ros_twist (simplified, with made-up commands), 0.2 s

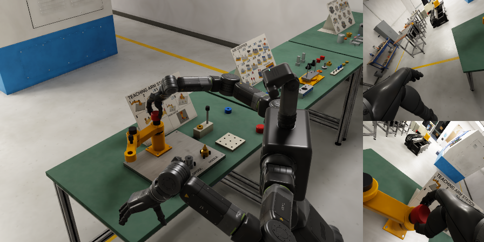R 620 -331 245, 0 0 -100, 86 -50 0, 44, tips 15 14 124, 23 73 125, 6 74 125, -10 43 56, -22 42 51. L 402 478 382, 0 0 -100, -100 1 0, 96, tips 15 12 123, 21 -106 124, 4 -106 125, -13 -107 122, -28 -104 102. Base. Camera 83 1227 1234, 21 -82 -53, -97 -23 -3

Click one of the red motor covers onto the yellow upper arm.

right_twist: {linear: {x: 0.000, y: 0.000, z: 0.000}, angular: {x: 0.00, y: 0.00, z: 0.00}}
right_gripper: {position: 0.029}
right_thumb: {thumb_x: -0.003, thumb_y: 0.008, thumb_z: 0.000}
right_index: {index_x: 0.000, index_y: 0.000, index_z: 0.000}
right_middle: {middle_x: 0.000, middle_y: 0.000, middle_z: 0.000}
right_ring: {ring_x: 0.000, ring_y: 0.000, ring_z: 0.000}
right_little: {little_x: 0.000, little_y: 0.000, little_z: 0.000}
left_twist: {linear: {x: 0.000, y: 0.000, z: 0.000}, angular: {x: 0.00, y: 0.00, z: 0.00}}
left_gripper: {position: 0.096}
left_thumb: {thumb_x: 0.000, thumb_y: 0.000, thumb_z: 0.000}
left_index: {index_x: 0.000, index_y: 0.000, index_z: 0.000}
left_middle: {middle_x: 0.000, middle_y: 0.000, middle_z: 0.000}
left_ring: {ring_x: 0.000, ring_y: 0.000, ring_z: 0.000}
left_little: {little_x: 0.000, little_y: 0.000, little_z: 0.000}
cmd_vel: {linear: {x: 0.000, y: 0.000}, angular: {z: 0.00}}
